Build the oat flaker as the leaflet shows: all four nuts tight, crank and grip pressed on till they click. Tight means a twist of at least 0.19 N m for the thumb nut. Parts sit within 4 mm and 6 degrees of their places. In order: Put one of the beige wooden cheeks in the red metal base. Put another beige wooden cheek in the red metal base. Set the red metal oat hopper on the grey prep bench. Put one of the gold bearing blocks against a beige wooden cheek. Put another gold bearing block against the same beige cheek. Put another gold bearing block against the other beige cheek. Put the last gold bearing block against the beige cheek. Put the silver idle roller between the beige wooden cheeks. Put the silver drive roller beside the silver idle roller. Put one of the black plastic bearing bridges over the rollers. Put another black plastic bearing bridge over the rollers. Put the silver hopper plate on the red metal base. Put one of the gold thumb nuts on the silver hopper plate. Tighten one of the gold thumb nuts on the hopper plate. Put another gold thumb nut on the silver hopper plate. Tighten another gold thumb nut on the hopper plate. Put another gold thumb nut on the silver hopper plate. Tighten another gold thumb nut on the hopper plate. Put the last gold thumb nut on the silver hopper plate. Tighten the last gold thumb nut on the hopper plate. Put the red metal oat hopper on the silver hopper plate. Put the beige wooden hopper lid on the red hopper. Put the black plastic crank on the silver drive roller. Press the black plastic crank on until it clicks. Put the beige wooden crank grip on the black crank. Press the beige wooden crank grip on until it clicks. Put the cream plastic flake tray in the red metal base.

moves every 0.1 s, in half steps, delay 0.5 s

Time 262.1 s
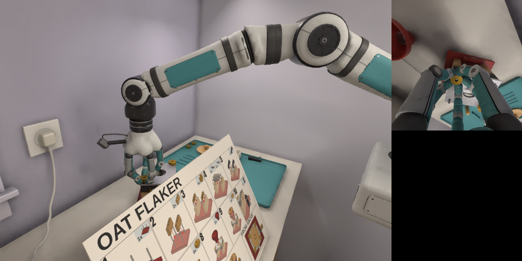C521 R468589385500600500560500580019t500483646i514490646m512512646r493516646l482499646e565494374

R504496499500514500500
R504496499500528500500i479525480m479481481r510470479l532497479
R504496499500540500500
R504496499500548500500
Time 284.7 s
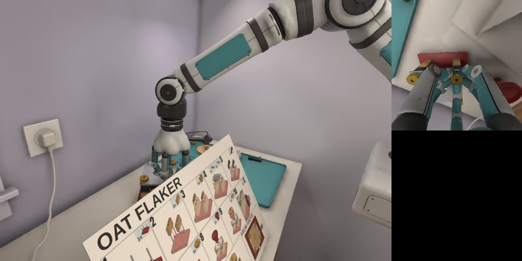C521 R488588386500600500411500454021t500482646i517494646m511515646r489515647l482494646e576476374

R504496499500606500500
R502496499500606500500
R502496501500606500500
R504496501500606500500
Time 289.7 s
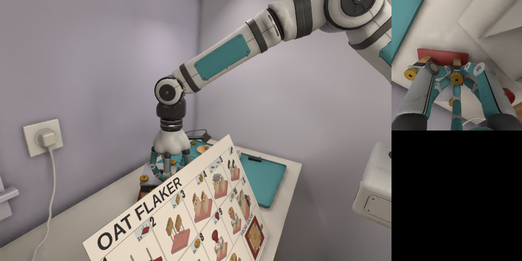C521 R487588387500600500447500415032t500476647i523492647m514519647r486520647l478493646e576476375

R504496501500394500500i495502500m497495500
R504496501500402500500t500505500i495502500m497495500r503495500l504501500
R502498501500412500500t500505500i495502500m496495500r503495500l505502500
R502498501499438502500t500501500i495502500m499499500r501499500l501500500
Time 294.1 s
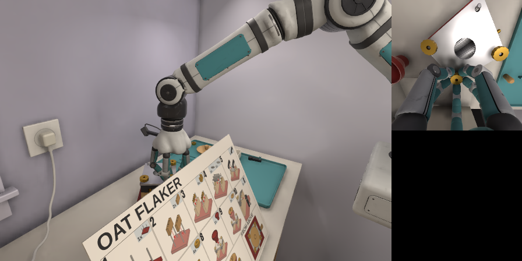C521 R487588387500600500599500510025t500479647i519494646m512516647r488517647l480494647e576476375

R504496499502440501500
R502498501502414501500
R502498501499402502500
R502498501498396499500
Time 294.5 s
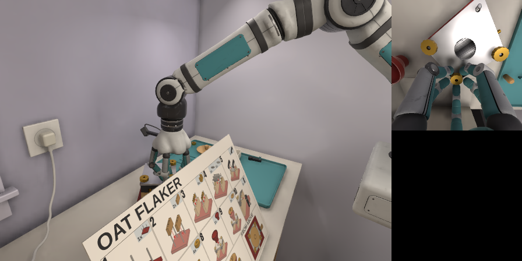C521 R487588387500600500599500511031t500476647i522493646m514519646r485519646l477492646e576476375

R504498501500394500500
R504498499500394500500
R502496499499394502500
R502496501499394502500
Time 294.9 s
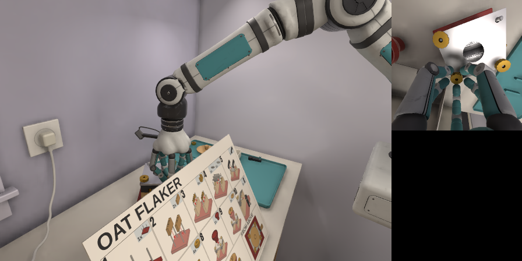C521 R488588386500600500583500555032t500476647i523493646m514519647r485519646l477492646e576476374

R504498501500394500500
R502498501500394500500
R502498501500394500500
R502498501500394500500
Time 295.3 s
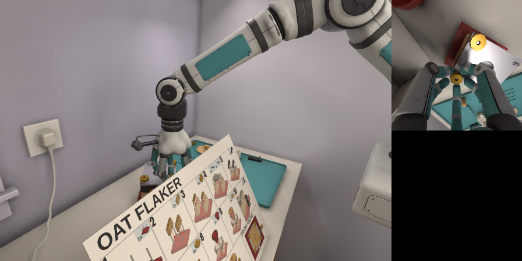C521 R488588386500600500520500598032t500476647i523493646m514519647r485519646l477492646e576476375

R504498499500394500500
R504498499500394500500
R502496499500394500500
R502496501500394500500
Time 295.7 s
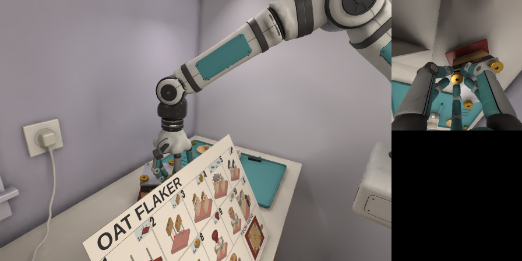C521 R488588387500600499437500578032t500476647i523493646m514519647r485519646l477492646e576476375

R502498501500394500500
R502498501499394502500
R502498499499394502500
R504496501500394500500
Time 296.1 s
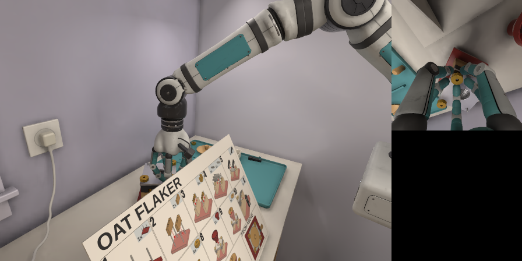C521 R488588386500600500402500520032t500476647i523493646m514519647r485519646l477492646e576476375

R504498501500394500500
R502498501500396500500
R502498499500396500500
R502496499500394500500
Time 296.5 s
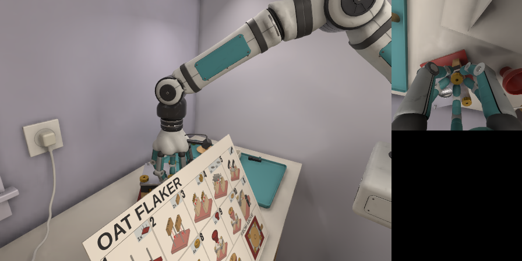C521 R488588386500600500417500445032t500476647i523493646m514519647r485519646l477492646e576476375

R504498499499394502500t500501500
R502498501499394502500t500504500i497501500m498497500r502497500l503501500
R502498501500394500500t500505500i496501500m497496500r503497500l504502500
R502498501500398500500t500505500i496501500r503496500l504502500
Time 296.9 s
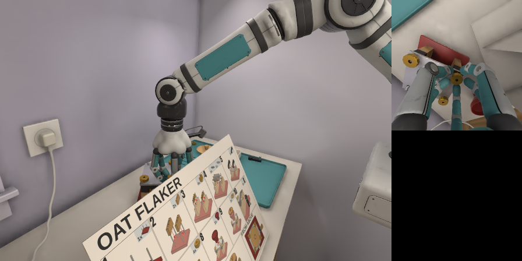C521 R488588387501600500479500402032t500476647i523493646m514519647r485519646l477492646e576476374

R504496499500408500500t500505500i495501500m497496500r503496500l504502500
R504496499499430502500t500500499i495501500m497496500r503496500l504501500
R504498499499464502500t500500499i495501500m500500499r501500500l500500499
R504498501500506500500t500505498i496501498m497496498r503497498l504502498
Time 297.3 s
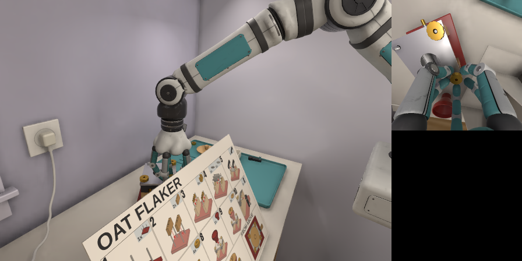C521 R488588386500600500563500422027t500479647i521493647m513518647r487518647l479493646e576476374

R502498501500546500500t500509496i492503495m495493495r505493495l508504495
R502498499500576500500m495492496r506492495l509504496
R504498499500594500500t500508497i492503495
R504496499500604500500t500508496i490504494m493491494r506491494l510503495
